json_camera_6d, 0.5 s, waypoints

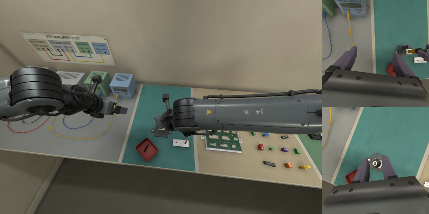R 4 58 581, -22 8 97, 91 -33 24, 34. L -209 4 527, 15 11 98, 95 25 -18, 94. Camera 665, 0 -58 -81
{"right": {"position": [0.004, 0.058, 0.581], "rotation": [-0.341, -0.940, -0.001, 0.913, -0.332, 0.236], "gripper": 0.034}, "left": {"position": [-0.209, 0.004, 0.527], "rotation": [0.261, -0.963, 0.070, 0.953, 0.246, -0.176], "gripper": 0.094}}

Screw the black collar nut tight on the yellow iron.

{"right": {"position": [0.004, 0.073, 0.602], "rotation": [-0.407, -0.744, 0.530, 0.914, -0.330, 0.237], "gripper": 0.034}, "left": {"position": [-0.209, 0.004, 0.527], "rotation": [0.261, -0.963, 0.070, 0.953, 0.246, -0.176], "gripper": 0.094}}
